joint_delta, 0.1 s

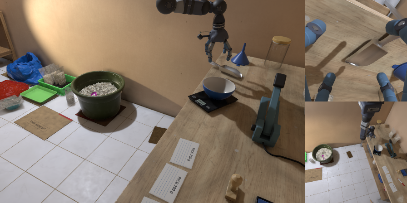R joints -43 -5 99 26 -84 -52, 256 182 923, 15 8 -98, 34 93 13, 112, tips 0 -65 147, 64 0 147, 0 64 147, -64 0 147. Torso joints 597. Base. Camera 463 -1017 1410, -36 74 -57, 88 46 4

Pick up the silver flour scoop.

R482563404296499755502t500499500i501500500m500500500r498500500
